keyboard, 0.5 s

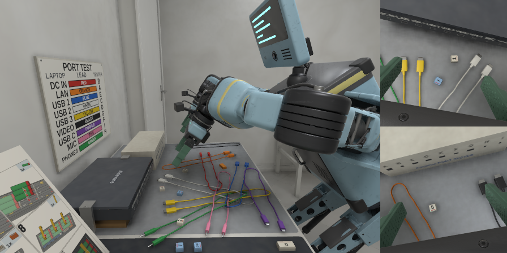R -37 250 981, -57 82 0, 1 0 100, 110. L -44 251 631, -58 82 1, 2 0 100, 110. Base. Camera 398, -1 25 97, 100 3 0

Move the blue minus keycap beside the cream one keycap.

R> d11 r10 s1 q3 l6 L> d4 f22 k1 e6 l5 x40
